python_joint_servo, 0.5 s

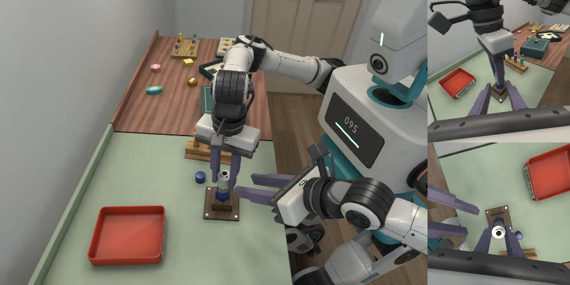R joints 110 4 -85 68 -74 103 -164, 477 13 100, 0 0 -100, 76 -65 0, 32. L joints 143 61 -127 126 -55 31 -12, 442 80 143, 39 -72 -57, -88 -47 0, 42. Torso joints 206. Base. Camera 646 463 654, -22 -71 -67, -96 27 3
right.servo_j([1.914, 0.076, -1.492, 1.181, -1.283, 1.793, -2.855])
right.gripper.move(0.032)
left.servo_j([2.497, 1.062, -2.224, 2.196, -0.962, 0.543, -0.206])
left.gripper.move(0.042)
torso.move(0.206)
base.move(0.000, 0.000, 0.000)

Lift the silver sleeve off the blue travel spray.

right.servo_j([1.981, 0.129, -1.445, 1.198, -1.237, 1.873, -2.850])
right.gripper.move(0.023)
left.servo_j([2.497, 1.061, -2.224, 2.196, -0.962, 0.543, -0.205])
